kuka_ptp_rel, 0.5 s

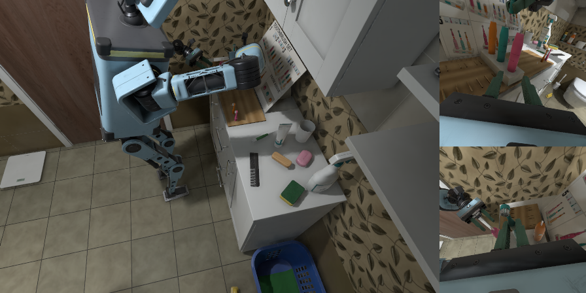R joints 124 22 -124 94 -9 18 -76, 516 52 195, 9 83 -55, 99 -11 0, 13. L joints 5 33 -8 122 -93 40 -57, 408 157 79, 55 -81 -20, -83 -56 0, 40. Torso joints 471. Base. Camera 11 -904 974, 23 50 -84, 92 -39 1

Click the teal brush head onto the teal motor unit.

R: PTP_REL {A1 -2.27, A2 -1.94, A3 0.58, A4 -2.10, A5 -0.50, A6 -0.70, A7 -0.24}
R: GRIP(0.0)
L: PTP_REL {A1 -0.02, A2 0.01, A3 0.05, A4 -0.05, A5 0.13, A6 0.02, A7 -0.10}
